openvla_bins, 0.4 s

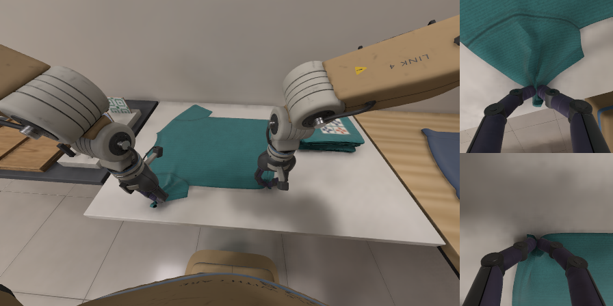R 118 94 475, 0 65 76, -100 -6 5, 0, tips 0 -8 146, 0 8 147. L -210 129 436, 0 65 76, 94 26 -22, 0, tips 0 8 146, 0 -8 147. Base. Head 5 49. Camera 445, 0 -65 -76

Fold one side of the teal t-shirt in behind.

128 117 123 128 128 128 0 128 128 128 128 128 128 130 105 118 128 126 125 0 128 128 128 128 128 128 128 128 128 128 128
